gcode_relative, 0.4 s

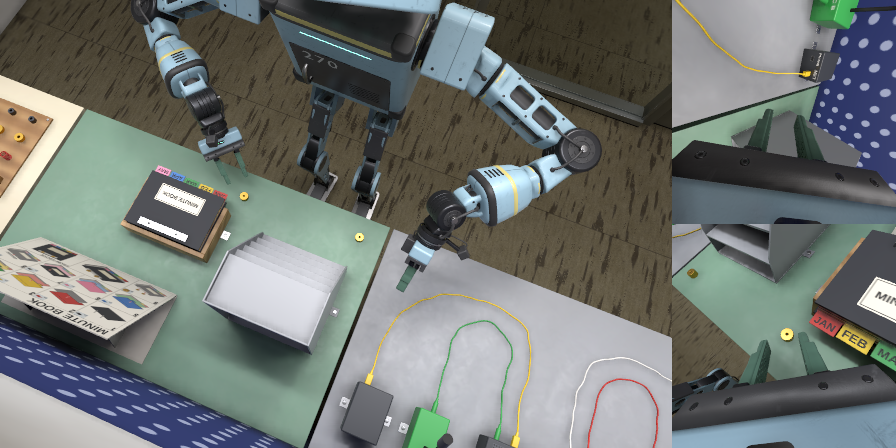R 386 -179 71, 46 55 -70, 77 -64 -1, 40. L 495 347 165, 73 -8 -68, 68 -8 73, 30. Base. Camera 793 277 1324, -30 -11 -95, -41 91 2

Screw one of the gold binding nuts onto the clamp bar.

T1 G91 G1 X-0.5 Y-2.2 Z-14.0 A-0.6 B-0.1 C-2.0 S40.1
